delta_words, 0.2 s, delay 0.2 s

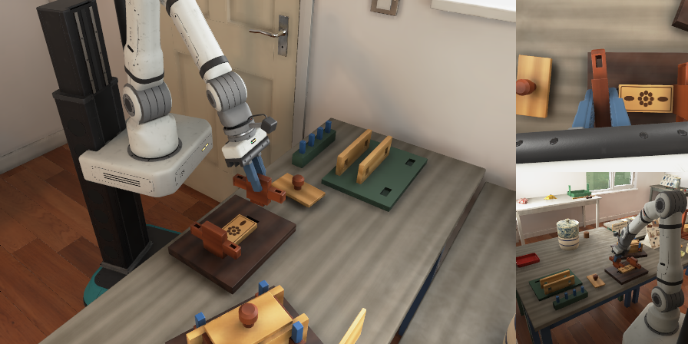R 6 595 786, 32 93 -19, -53 1 -85, 17. Base. Camera 723, 0 58 81, 100 0 0

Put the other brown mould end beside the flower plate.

R left 17 down 25 near 10 cw 5 close 17 B500500500
